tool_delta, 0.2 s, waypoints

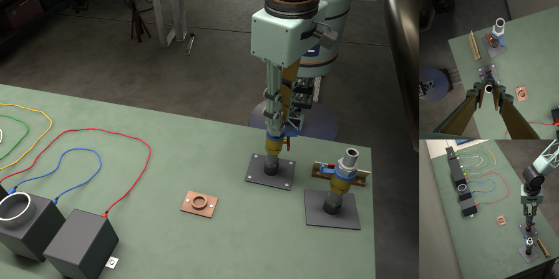R 125 476 542, 0 100 0, -67 0 -74, 22. Base. Camera 680, -4 71 70, 100 6 0

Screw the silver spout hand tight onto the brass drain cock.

R500500500500500543478
